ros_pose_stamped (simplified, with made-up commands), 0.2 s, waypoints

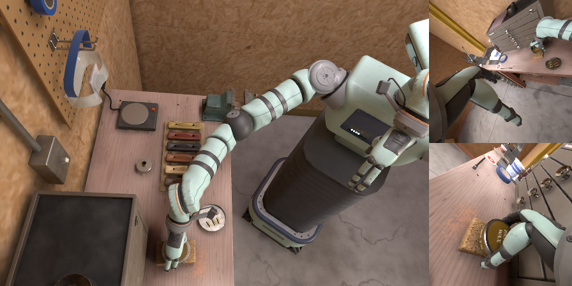R 720 -301 41, 0 0 -100, 95 33 0, 76, tips 12 -11 102, 18 78 105, 4 79 106. L 402 -56 374, 0 0 -100, -100 0 0, 81, tips 13 10 103, 18 -89 104, 3 -89 105. Camera 828 -218 915, -46 -19 -87, -56 82 11
right_pose: {position: {x: 0.7199, y: -0.3008, z: 0.0409}, orientation: {x: -0.581, y: -0.814, z: 0.000, w: 0.000}}
right_gripper: {position: 0.0762}
right_thumb: {thumb_x: 0.0116, thumb_y: -0.0106, thumb_z: 0.1022}
right_index: {index_x: 0.0178, index_y: 0.0776, index_z: 0.1054}
right_middle: {middle_x: 0.0039, middle_y: 0.0789, middle_z: 0.1057}
left_pose: {position: {x: 0.4022, y: -0.0555, z: 0.3741}, orientation: {x: 0.707, y: -0.707, z: -0.002, w: 0.000}}
left_gripper: {position: 0.0806}
left_thumb: {thumb_x: 0.0127, thumb_y: 0.0103, thumb_z: 0.1033}
left_index: {index_x: 0.0178, index_y: -0.0890, index_z: 0.1043}
left_middle: {middle_x: 0.0034, middle_y: -0.0895, middle_z: 0.1053}

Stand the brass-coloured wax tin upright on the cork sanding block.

right_pose: {position: {x: 0.7200, y: -0.3008, z: 0.0576}, orientation: {x: -0.581, y: -0.814, z: 0.001, w: 0.003}}
right_gripper: {position: 0.0806}
right_thumb: {thumb_x: 0.0121, thumb_y: -0.0172, thumb_z: 0.0990}
right_index: {index_x: 0.0178, index_y: 0.0920, index_z: 0.1024}
right_middle: {middle_x: 0.0038, middle_y: 0.0923, middle_z: 0.1037}
left_pose: {position: {x: 0.4016, y: -0.0552, z: 0.3742}, orientation: {x: 0.707, y: -0.707, z: -0.001, w: 0.000}}
